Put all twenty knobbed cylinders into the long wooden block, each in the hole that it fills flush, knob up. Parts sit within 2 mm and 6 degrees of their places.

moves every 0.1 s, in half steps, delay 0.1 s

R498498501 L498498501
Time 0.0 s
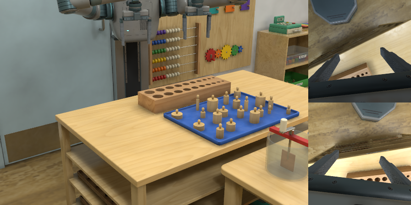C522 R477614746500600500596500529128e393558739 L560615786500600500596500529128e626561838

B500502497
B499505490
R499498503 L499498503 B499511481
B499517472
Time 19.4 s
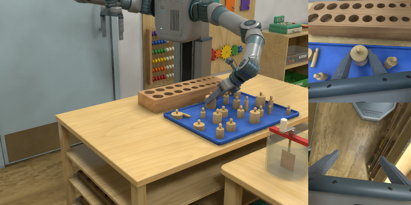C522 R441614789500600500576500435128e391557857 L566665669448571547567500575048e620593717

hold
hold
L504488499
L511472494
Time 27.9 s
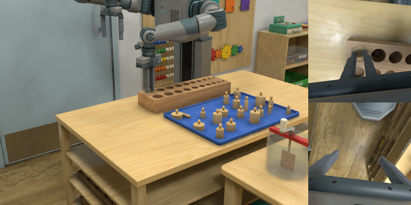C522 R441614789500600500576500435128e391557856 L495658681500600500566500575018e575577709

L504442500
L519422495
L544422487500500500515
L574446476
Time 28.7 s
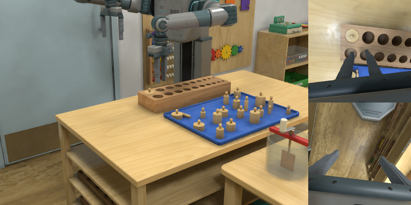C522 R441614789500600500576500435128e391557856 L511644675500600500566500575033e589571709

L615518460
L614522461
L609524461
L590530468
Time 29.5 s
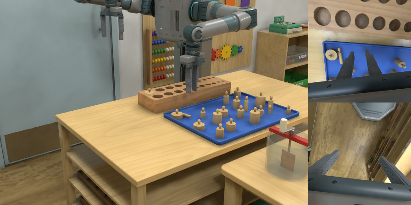C522 R442614789500600500576500435128e391558856 L544652663500600500566500575033e612576714

hold
hold
L526488507
L557480508
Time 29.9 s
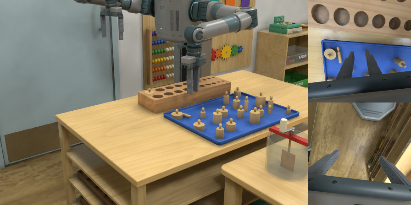C522 R441614789500600500576500435128e391558856 L546653662500600500566500575033e613576714

L590476513
L615480514
L626488516
L629492517
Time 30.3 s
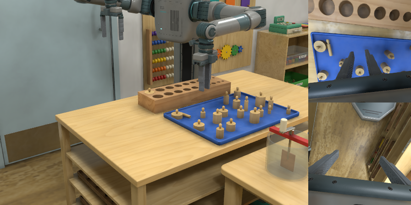C522 R442614789500600500576500435128e391558856 L564649664500600500566500575033e628576720

L629498517
L629500517
L629504517
L630504517
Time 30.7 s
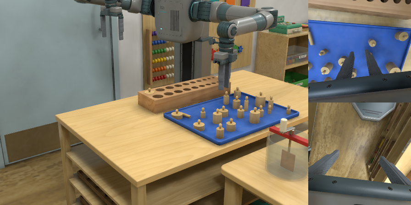C522 R441614789500600500576500435128e391558857 L584650667500600500566500575033e641578728

L630506517
L630506517
L629510517
L626510516
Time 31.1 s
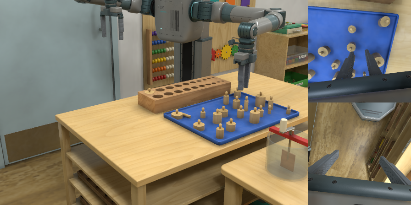C522 R442614789500600500576500435128e391558857 L606651669500600500566500575033e654581738

L606510515
L582508512
L548504508
hold
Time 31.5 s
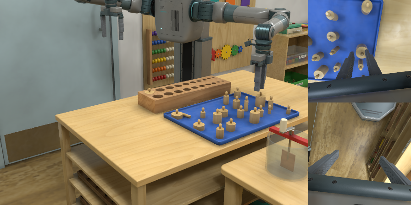C522 R442614789500600500576500435128e391558857 L624653671500600500566500575033e662582747

hold
hold
hold
L501520504500500500490
L501538504
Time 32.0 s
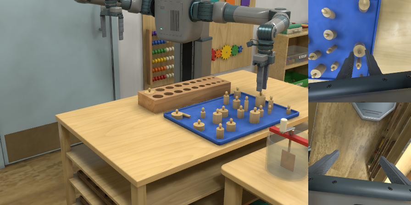C522 R441614789500600500576500435128e391558856 L626654671500600500566500575032e663582748

L501538502
L498522501
L499508503
hold
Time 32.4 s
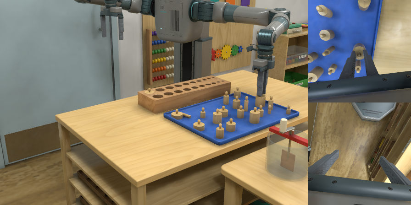C522 R442614789500600500576500435128e391558856 L626660671500600501566500575023e662582748

hold
hold
L501496502500500500476
hold
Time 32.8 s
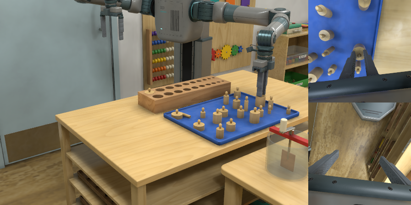C522 R441614789500600500576500435128e391558856 L626660671500600500566500575023e662582748

hold
hold
L499480503
L499452503
L484428504
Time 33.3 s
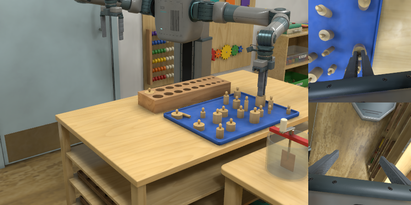C522 R442614789500600500576500435128e391558856 L626658671500600500566500575010e663582748

L460418509
L427426515
L398444518
L378460523
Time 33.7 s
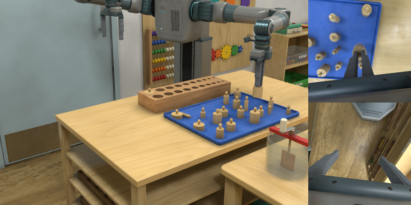C522 R442614789500600500576500435128e391558857 L618646672500600500566500575010e660581745

L370470524500500500500
L368476524e448486449
Re500498500 L366478523e443480445
L366480523
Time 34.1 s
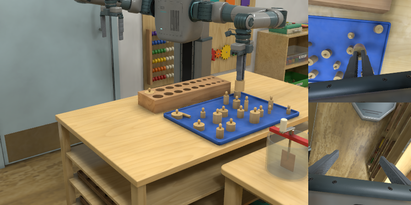C522 R441614789500600500576500435128e391557856 L595641676501600500566500575010e652579737

L364480524
L364480524
L366482525
L366482525
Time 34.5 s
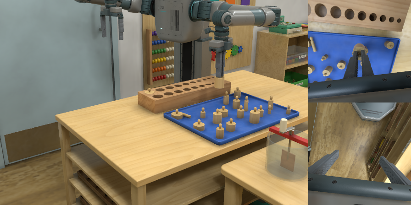C522 R441614789500600500576500435128e391557856 L572638679501600500566499575010e639575727

L366484525e407476448
L366486525
L366486525
L366488523
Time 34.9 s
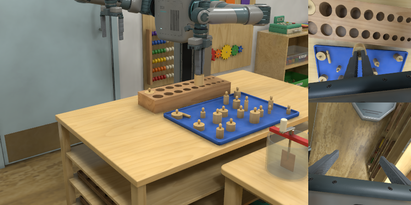C522 R441614789500600500576500435128e391557856 L548636683501600500566499575010e623571718

L366490523
L366492523
L366496523e382484472
L378502523
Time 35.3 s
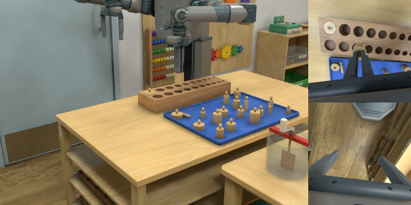C522 R441614789500600500576500435128e391557856 L527635686501600500566499575010e608570713

L402508518
L435514514
L467518508
L489516504
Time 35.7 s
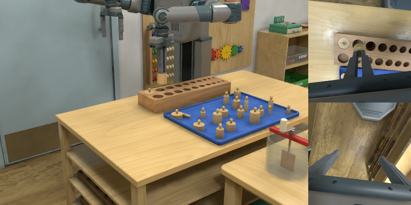C522 R441614789500600500576500435128e391557856 L509636689501600500566499575010e592568710

hold
hold
hold
hold
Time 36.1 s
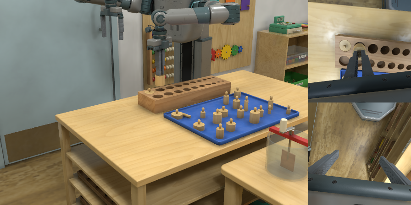C522 R441614789500600500576500435128e391557856 L507639690500600500566500575010e590569710

L501516504
L503534503
L503542503
L501534502
hold
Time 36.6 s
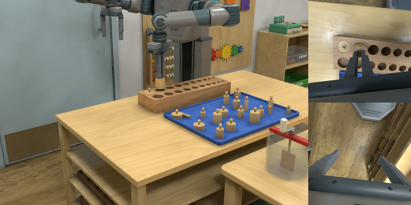C522 R441614789500600500576500435128e391557856 L508644690500600500566500575010e591572709

hold
hold
L501498502
hold
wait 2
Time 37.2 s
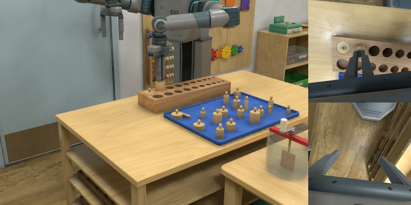C522 R441614789500600500576500435128e391557856 L508646690500600500566500575010e591573709

L501518504
L499538503
L501554502
L499554503
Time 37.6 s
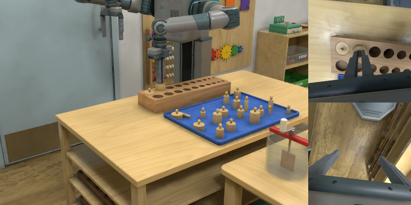C522 R441614789500600500576500435128e391557856 L508651690500600500566500575010e591574709

L501538502
L499520503
L501506502
L501500502500500500510
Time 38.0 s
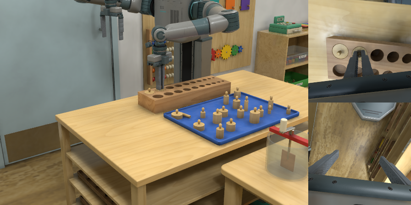C522 R441614789500600500576500435128e391557856 L508657690500600500566500575010e590578709

L501500502500500500508
hold
hold
L500492504
L501468504
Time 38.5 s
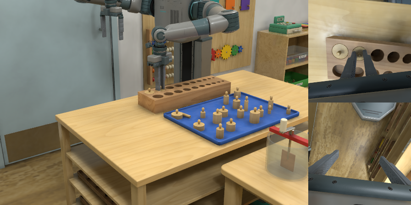C522 R441614789500600500576500435128e391557856 L508658689500600500566500575020e590578709

L504438500e498468501
L525416493
L550410485500500500515
L584428474
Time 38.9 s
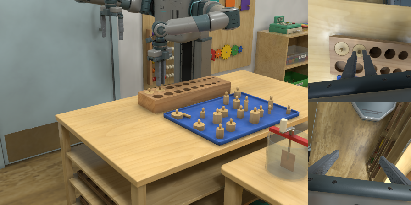C522 R441614789500600500576500435128e391557856 L510647689500600500566500575021e594572710

L605452467
L620478461
L623492458
L624502459
